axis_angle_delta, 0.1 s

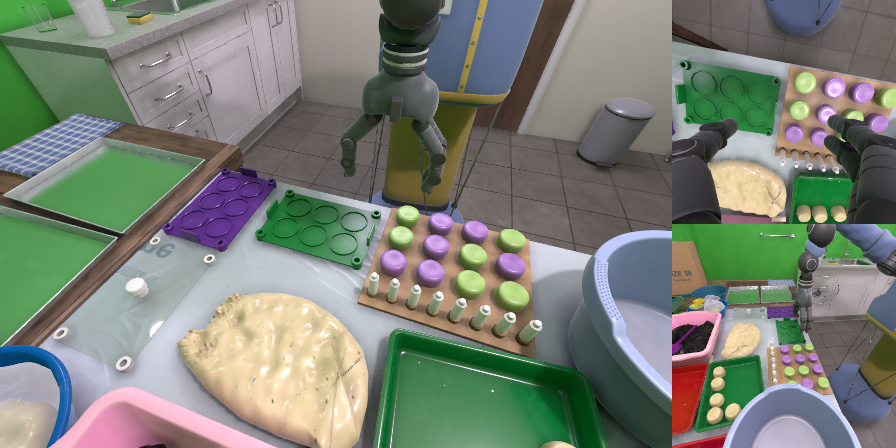R 660 -80 181, 1 0 -100, -2 100 0, 118, tips 0 -73 177, 15 67 178, -15 67 178. Camera 1119 -44 520, -66 -20 -72, -27 96 -2

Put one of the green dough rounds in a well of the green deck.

position: -1.1 0.9 -2.0; rotation: 0.01 0.01 1.00 9.5; gripper: 10.1; thumb: 0.0 0.8 0.0; index: 0.0 -1.2 0.0; middle: 0.0 -1.2 0.0
